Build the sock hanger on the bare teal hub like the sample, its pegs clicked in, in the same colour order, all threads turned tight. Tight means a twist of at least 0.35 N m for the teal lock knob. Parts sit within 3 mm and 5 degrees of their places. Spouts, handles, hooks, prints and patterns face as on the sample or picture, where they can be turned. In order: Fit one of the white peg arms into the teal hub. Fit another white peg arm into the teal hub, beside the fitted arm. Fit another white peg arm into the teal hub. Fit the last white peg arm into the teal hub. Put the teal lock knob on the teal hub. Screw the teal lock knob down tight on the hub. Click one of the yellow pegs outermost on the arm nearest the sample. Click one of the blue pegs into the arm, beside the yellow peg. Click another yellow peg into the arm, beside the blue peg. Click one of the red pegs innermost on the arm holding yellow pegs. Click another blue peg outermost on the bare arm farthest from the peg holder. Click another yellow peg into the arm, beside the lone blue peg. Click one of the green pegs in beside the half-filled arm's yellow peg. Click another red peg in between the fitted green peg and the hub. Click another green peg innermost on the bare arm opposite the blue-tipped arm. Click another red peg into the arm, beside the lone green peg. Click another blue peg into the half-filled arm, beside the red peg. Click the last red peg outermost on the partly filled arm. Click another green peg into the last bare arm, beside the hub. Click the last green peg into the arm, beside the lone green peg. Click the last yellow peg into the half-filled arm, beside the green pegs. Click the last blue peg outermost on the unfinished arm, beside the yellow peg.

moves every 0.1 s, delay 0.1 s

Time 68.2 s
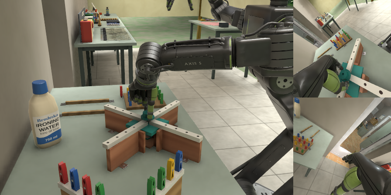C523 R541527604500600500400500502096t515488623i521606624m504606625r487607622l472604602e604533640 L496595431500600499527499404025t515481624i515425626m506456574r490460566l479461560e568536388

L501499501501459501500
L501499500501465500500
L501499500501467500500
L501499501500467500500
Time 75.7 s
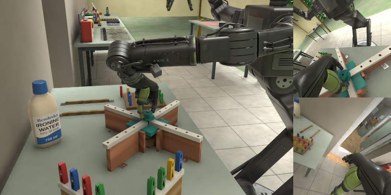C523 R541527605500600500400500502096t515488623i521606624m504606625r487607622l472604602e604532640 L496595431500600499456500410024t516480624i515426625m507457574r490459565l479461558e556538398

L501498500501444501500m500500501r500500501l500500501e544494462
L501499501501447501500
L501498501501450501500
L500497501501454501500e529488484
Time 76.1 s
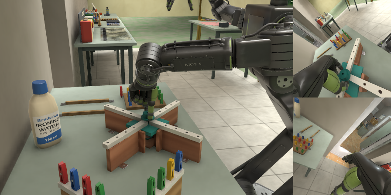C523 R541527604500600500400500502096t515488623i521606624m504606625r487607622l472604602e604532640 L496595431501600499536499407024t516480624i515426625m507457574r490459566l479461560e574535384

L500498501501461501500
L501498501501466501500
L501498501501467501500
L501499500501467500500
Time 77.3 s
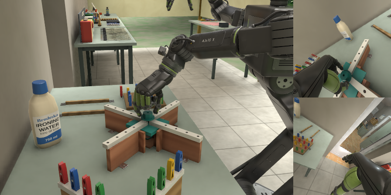C523 R541527604500600500400500502096t515488623i521606624m504606625r487607622l472604602e604533640 L496595431500600501588500547024t516480624i515426625m507457574r490459566l479461560e570529387

L501499500500443500500
L501499500500443499500
L502501500501444499500e470506535
L502501500501445499500e475495536
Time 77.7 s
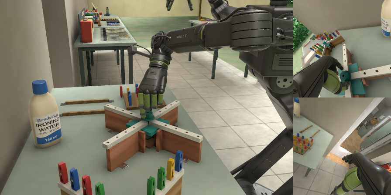C523 R541527605500600500400500502096t515488623i521606624m504606625r487607622l472604602e604533640 L496595431500600500513500599024t516480624i515426625m507457574r490459566l479461560e551529406

L502500499501446499500e478490536
L501498499500453500500e484489531
L501498499500465500500t500496500i500504500
L501498499500480500500
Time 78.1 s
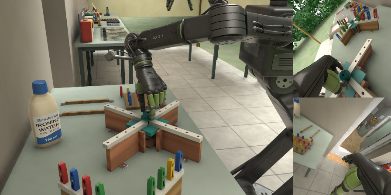C523 R541527605500600500400500502096t515488623i521606624m504606625r487607622l472604602e604533640 L496595431500600500443500582024t516480624i515426625m507457574r490459566l479461560e544526418

Li500504500
L501500499t499497500i499503500
Lt499497500i499503500
Lt500497500i500504500
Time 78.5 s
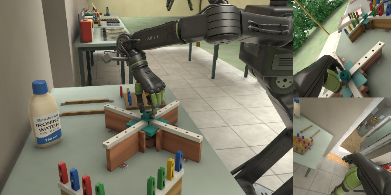C523 R541527605500600500400500502096t515488623i521606624m504606625r487607622l472604602e604533640 L496595431500600500434500575016t515475624i515431625m507457574r490459566l479461560e544527419

Lt500497500i500499500
Lt500499500
Lt500495499i501507499m500500499r500500499l500500499
Lt501489497i502514497m500500497r500500497l500500498
L501499499500503500500t502484495i503518495l501500497
L501499499500517500500m500500497r499500497e503491497
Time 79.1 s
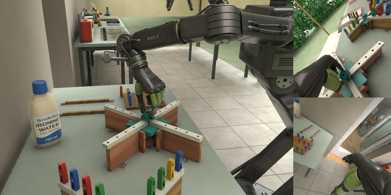C523 R541527605500600500400500502096t515488623i521606624m504606625r487607622l472604602e604533640 L496595432500600500434500576013t515473624i515432625m507457572r491459564l479461558e544527419

L501499499500532501500i502517495m500500497r499500497l501499497
L501499499500544501500t501485496m500500497r500500497
L500499499500552500500m500500497r500500497l500500498
L500498499500555500500m500500497r500499497l500500498e521488473
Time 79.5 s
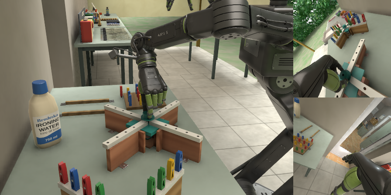C523 R541527605500600500400500502096t515488623i521606624m504606625r487607622l472604602e604533640 L496595431500600500492500600013t515472624i515433625m507456568r490460560l479460555e549521411

L501499499500555500500
L501499499500556500500t501484496m500500497r500499497l500499498e531504462
L501499499500555500500
L501499499500555500500
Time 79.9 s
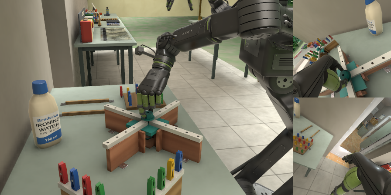C523 R541527605500600500400500502096t515488623i521606624m504606625r487607622l472604602e604533640 L496595431501600500569499572013t515473624i515433625m507456565r490458557l478460552e562521395

L501498499500555501500m500499498r500499499l500499499e540517466
L501498499500550501500
L501499499500546501500
L500498499500541500500
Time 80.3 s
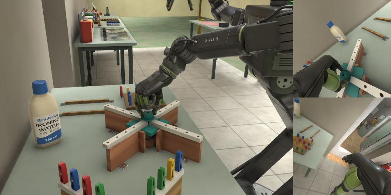C523 R541527604500600500400500502096t515488623i521606624m504606625r487607622l472604602e604533640 L496595431501600500599499512014t516473624i515433625m507455563r490458556l478459551e574526385

L501499498500535500500
L501499498500532500500
L500499499500531500500
L500499499500532500500e497511500
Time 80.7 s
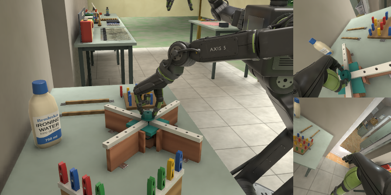C523 R541527605500600500400500502096t515488623i521606624m504606625r487607622l472604602e604533640 L496595431500600499589500454014t516473624i515433625m507455563r490458556l478459551e580529381

L501499498500532500500
L501499498500533499500
L501500499500536499500
L501501499500542499500t498484495r499499499l500499500
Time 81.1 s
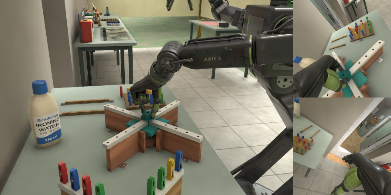C523 R541527605500600500400500502096t515488623i521606624m504606625r487607622l472604602e604532640 L496595431499600499554500416013t517472624i515433625m507455563r490458556l478459551e576534383

L501500498500547499500
L501500498500552498500
L501501499500554498500e455505537
L501501499500555498500t497486496i503518495
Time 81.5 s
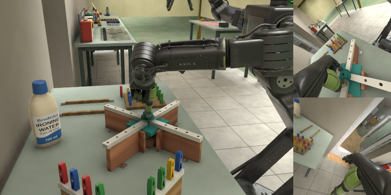C523 R541527605500600500400500502096t515488623i521606624m504606625r487607622l472604602e604533640 L496595431499600500482500402013t516471624i515432625m507455563r489457556l478458551e560537394

L502499499500554499500
L502499499500545499500e470501540
L502499499499534498500
L502499499499518498500t501486496
